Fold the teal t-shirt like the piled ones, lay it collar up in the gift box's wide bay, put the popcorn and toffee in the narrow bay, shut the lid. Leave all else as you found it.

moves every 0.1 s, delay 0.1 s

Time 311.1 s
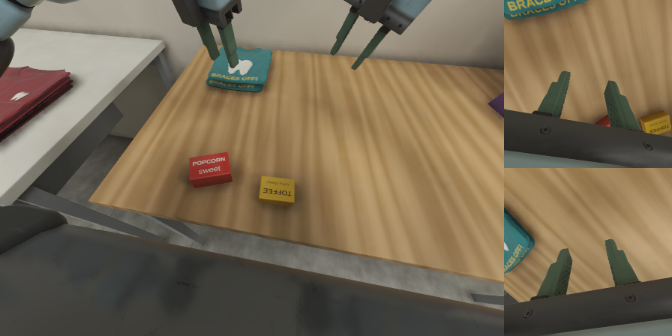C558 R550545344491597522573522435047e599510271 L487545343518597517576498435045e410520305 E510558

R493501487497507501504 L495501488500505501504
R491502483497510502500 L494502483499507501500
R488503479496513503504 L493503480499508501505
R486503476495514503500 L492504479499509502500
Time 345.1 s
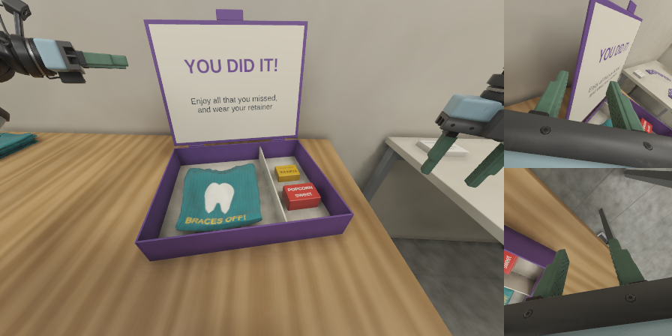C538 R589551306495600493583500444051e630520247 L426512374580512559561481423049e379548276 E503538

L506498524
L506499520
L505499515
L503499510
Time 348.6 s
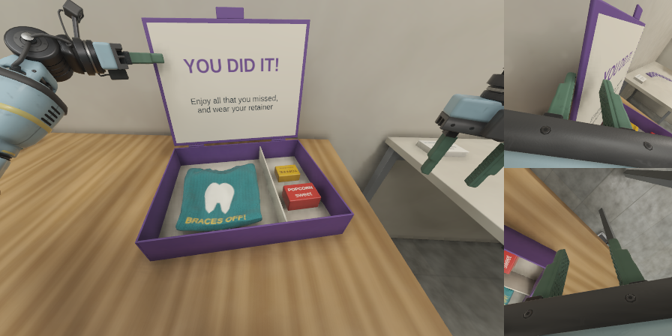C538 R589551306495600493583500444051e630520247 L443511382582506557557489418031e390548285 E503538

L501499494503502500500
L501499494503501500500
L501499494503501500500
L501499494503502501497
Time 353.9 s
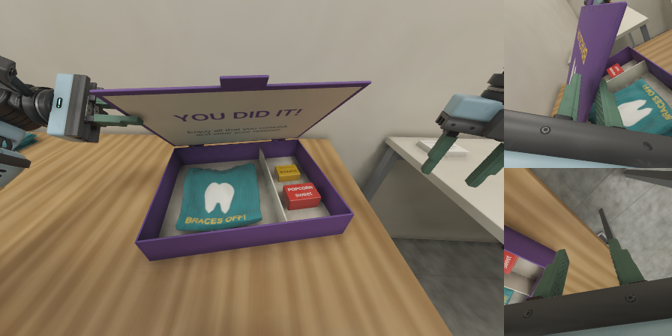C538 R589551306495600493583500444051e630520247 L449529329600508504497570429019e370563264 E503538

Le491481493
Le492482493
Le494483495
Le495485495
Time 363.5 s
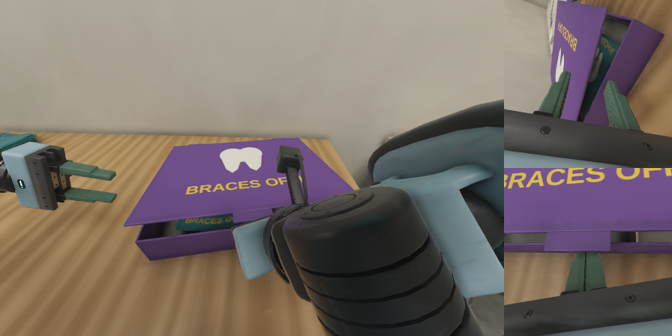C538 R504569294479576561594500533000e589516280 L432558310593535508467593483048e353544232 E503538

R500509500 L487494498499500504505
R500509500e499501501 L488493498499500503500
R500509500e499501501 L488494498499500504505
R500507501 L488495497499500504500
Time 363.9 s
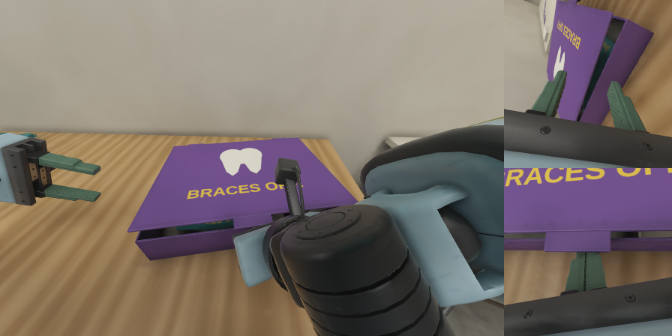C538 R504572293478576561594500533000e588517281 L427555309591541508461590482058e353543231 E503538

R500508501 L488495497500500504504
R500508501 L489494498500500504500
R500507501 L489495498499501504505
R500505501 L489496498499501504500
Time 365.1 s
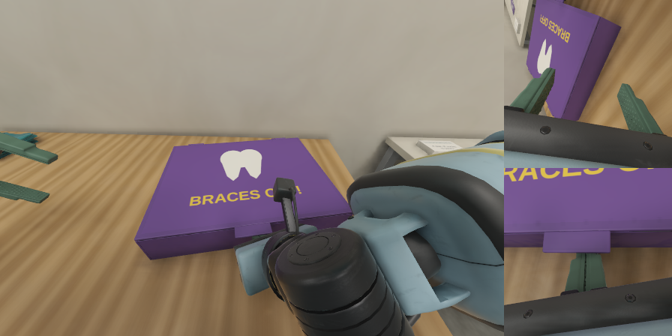C538 R504580294479576561594500533000e587523283 L412549305580559506443580480084e353542229 E503538

R500506500 L490497497499500505503
R500505500 L491497497499500504500
R500504500 L493497497499500504500
R500503500 L494498498499500503500
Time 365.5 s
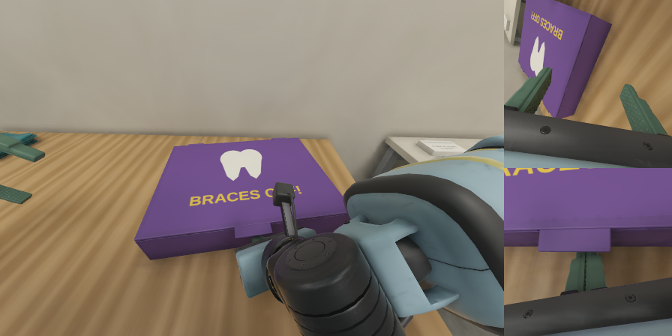C538 R504582294479576561594500533000e587524283 L408547304576564506438575479087e353541229 E503538

R500502500 L496499499500500502503
L497500499500500502500
R500501500 L498499499
hold
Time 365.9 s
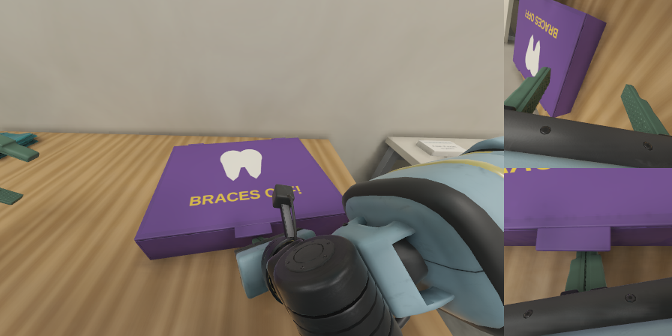C538 R504583294479576561594500533000e587525283 L407547303574567506436574479090e353541230 E503538

hold
hold
R502500500
R505500500499500500500
R509500500
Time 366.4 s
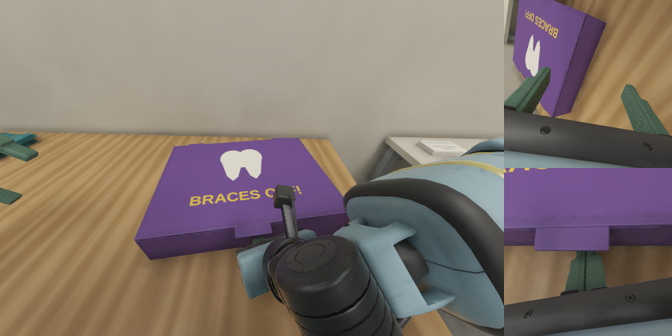C538 R504583294479576561594500533000e587525283 L407547303574566506436574479090e353541230 E503538

R514500501498499499500
R520499501497499499500
R524499501497500499500
R527498501497501499500e529496484
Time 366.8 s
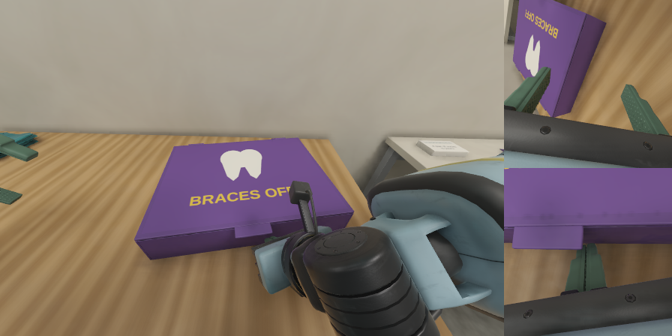C538 R513582294479579558594500534000e598526279 L407547303575566506436574479090e353541230 E503538

R529497501496501499508
R530495501495502498500
R530493500495503498505
R530489500495503498500
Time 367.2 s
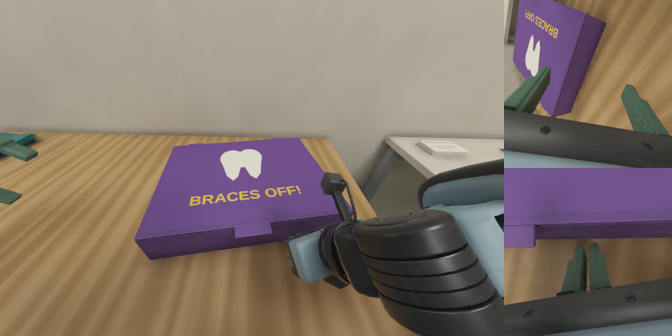C538 R526580294482583553595500531011e611524270 L407547303575566506436574479090e353541230 E503538

R529486500495504498506e525491476
R529484500495504498500
R528483500494504498507
R529483501494504498500
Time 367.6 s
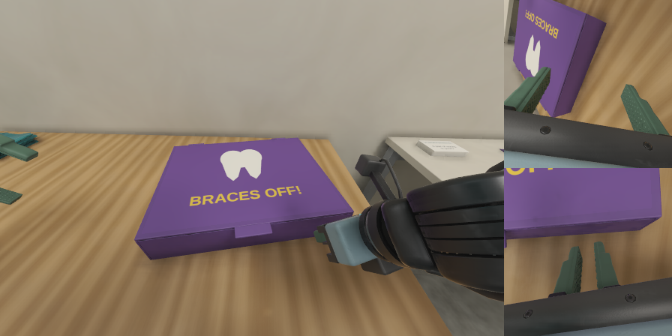C538 R538574294487588547597500526024e622522259 L407547303575566506436574479090e353541230 E503538

R528484501494504498510
R528485501494504499500
R527485501494505499510e514507484
R527484501494505499500
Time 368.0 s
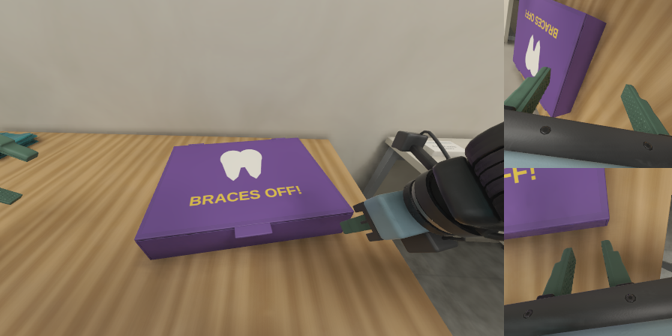C538 R551567294491592539598501520044e629523250 L407547303575566506436574479090e353541230 E503538

R527485501494505499511
R528484501494505499500
R528484501494505498510
R527483501494505498500
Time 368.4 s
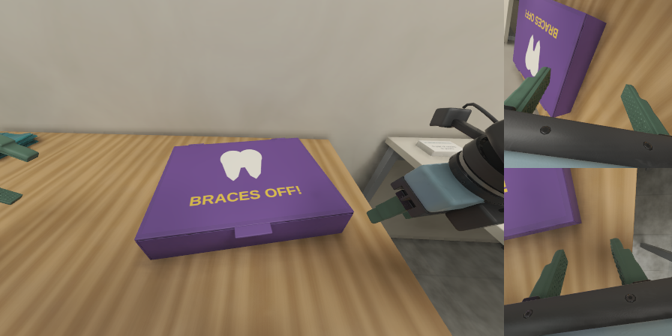C538 R563560294495595531599501512065e633524244 L407547303575566506436574479090e353541230 E503538

R527483502493505499510
R527483502493504499500
R526483502494504499508
R523484501495504499500
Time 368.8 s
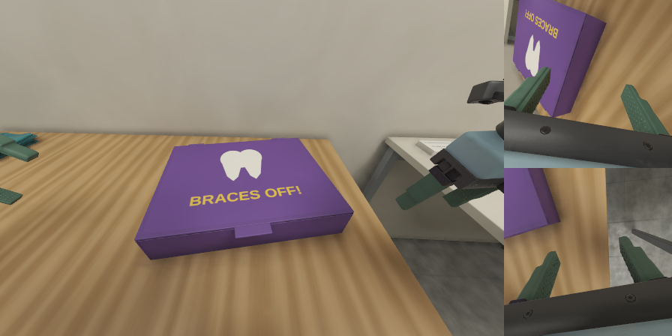C538 R575552294498598521600501506083e634524240 L407547303575566506436574479090e353541230 E503538

R520486501495504499505
R517488501496504499500
R513491501497503499500
R509494501498502499500e499495498
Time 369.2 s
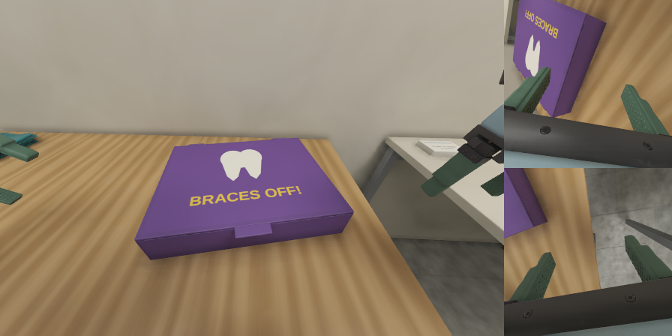C538 R582547294499599515600501500088e635523239 L407547303575566506436574479090e353541230 E503538

R505496501
hold
hold
hold
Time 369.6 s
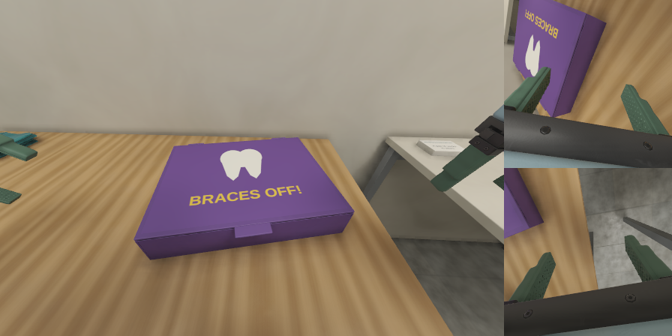C538 R584546294500599514600500500088e635522238 L407547303574566506436574479090e353541230 E503538

hold
hold
hold
hold
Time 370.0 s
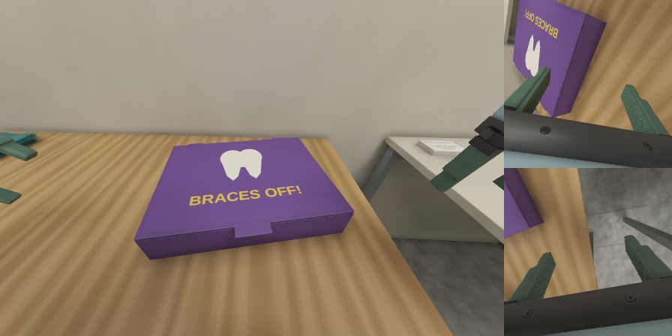C538 R584546294500599514600500500088e635522238 L407547303574566506436574479090e353541230 E503538

hold
hold
hold
hold
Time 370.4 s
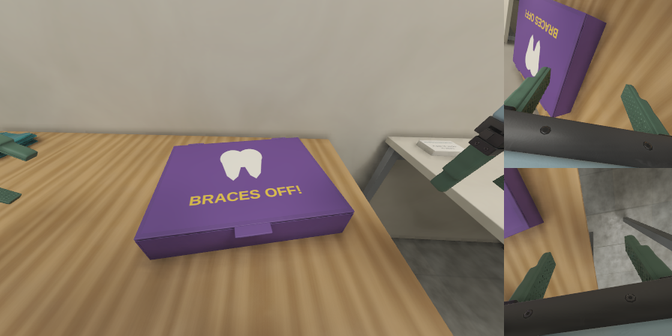C538 R584546294500599514600500500088e635522238 L407547303574566506436574479090e353541230 E503538

done
